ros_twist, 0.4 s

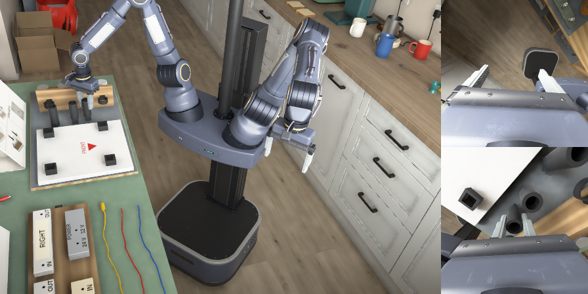R 314 -447 924, 0 0 -100, 18 -98 0, 31. L 356 416 1114, 0 0 -100, 0 -100 0, 110. Base. Camera 1268 657 1879, -69 -35 -63, -51 85 9

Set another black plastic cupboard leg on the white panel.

right_twist: {linear: {x: 0.000, y: 0.001, z: 0.023}, angular: {x: 0.00, y: 0.00, z: 0.00}}
right_gripper: {position: 0.020}
left_twist: {linear: {x: 0.000, y: 0.000, z: 0.000}, angular: {x: 0.00, y: 0.00, z: 0.00}}
left_gripper: {position: 0.110}
cmd_vel: {linear: {x: 0.000, y: 0.000}, angular: {z: 0.000}}
